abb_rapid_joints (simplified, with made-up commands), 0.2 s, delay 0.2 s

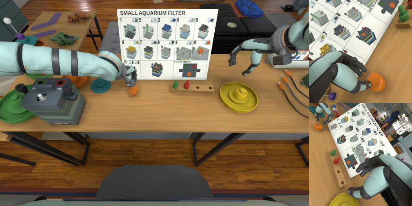R joints 93 96 -88 127 100 -53 43, 431 -267 231, 0 0 -100, 89 45 0, 37, tips 13 15 104, 20 64 105, 5 64 105. L joints 82 51 -94 105 61 -58 90, 513 103 64, 0 0 -100, -95 32 0, 20, tips 12 -23 104, 21 -55 106, 5 -56 105. Torso joints 351. Base. Head 0 54. Camera 91 -1 544, 55 0 -84, 0 -100 0
T_ROB_R: MoveAbsJ [93.4,96.4,-88.0,126.8,100.3,-53.5,43.4], v10, fine, tool0;
T_ROB_R: g_MoveTo 36.8;
T_ROB_R: Set_thumb [12.9,14.5,104.4];
T_ROB_R: Set_index [20.4,63.9,105.4];
T_ROB_R: Set_middle [5.4,63.9,105.1];
T_ROB_L: MoveAbsJ [81.9,51.2,-93.7,105.1,60.7,-58.0,89.9], v10, fine, tool0;
T_ROB_L: g_MoveTo 19.9;
T_ROB_L: Set_thumb [12.5,-23.0,104.5];
T_ROB_L: Set_index [20.5,-55.3,105.9];
T_ROB_L: Set_middle [5.1,-55.7,105.2];
Set_torso [351.3];
Set_base [0.0,0.0,0.0];
Set_head [0.1,54.5];

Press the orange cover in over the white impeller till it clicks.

T_ROB_R: g_MoveTo 36.5;
T_ROB_R: Set_thumb [13.1,14.6,104.4];
T_ROB_R: Set_index [20.4,64.0,105.4];
T_ROB_R: Set_middle [5.3,63.9,105.1];
T_ROB_L: MoveAbsJ [80.4,50.5,-93.7,104.3,58.9,-57.5,90.2], v40, fine, tool0;
T_ROB_L: g_MoveTo 32.4;
T_ROB_L: Set_thumb [12.5,-15.0,104.5];
T_ROB_L: Set_index [19.5,-63.3,104.9];
T_ROB_L: Set_middle [5.1,-63.7,105.2];
Set_base [0.0,0.1,0.0];
Set_head [-0.1,54.4];
